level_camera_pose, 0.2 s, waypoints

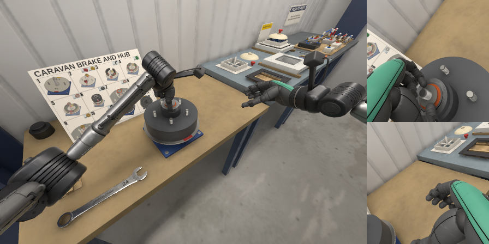R 220 276 411, -75 58 31, 39 1 92, 75, tips 15 2 125, 21 91 125, 4 92 126, -12 92 122, -28 93 108. L -51 326 440, 3 100 6, 14 5 -99, 19, tips 16 -23 107, 17 -68 108, 6 -45 62, -10 -44 56, -22 -42 51. Base. Head 0 36. Camera 484, 0 69 72, 100 0 0
R555569353425558531539501592075t500500500i500500500m500500500r500500500l500500500 L487582360503600506514505401019t500500500i500500500m500500500r500500500l500500500 B500500500 E500500

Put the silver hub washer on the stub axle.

Rl501500500 L487582360502600505514505401019t500501500i500499500m500501501l501500501 E499499
